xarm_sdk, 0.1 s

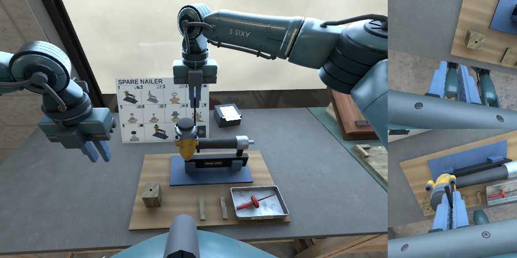R 532 -29 316, -1 0 -100, -2 -100 0, 4. L 366 201 288, 1 -1 -100, -1 -100 1, 19. Base. Head -3 42. Camera 113 -4 593, 74 -4 -67, -5 -100 0
right.set_servo_cartesian([531.7, -29.2, 316.0, -179.9, 0.5, -1.2])
right.set_gripper_position(33)
left.set_servo_cartesian([365.6, 200.9, 287.7, 179.6, -0.7, -0.5])
left.set_gripper_position(150)
base.move(0.0, 0.0, 0.0)
head.move(-3.0, 42.3)

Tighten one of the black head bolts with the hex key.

right.set_servo_cartesian([531.7, -29.2, 316.0, -179.4, 0.4, 24.3])
right.set_gripper_position(3)
left.set_servo_cartesian([365.7, 200.8, 287.5, 179.6, -0.7, -0.5])
base.move(-0.2, 0.1, 0.0)
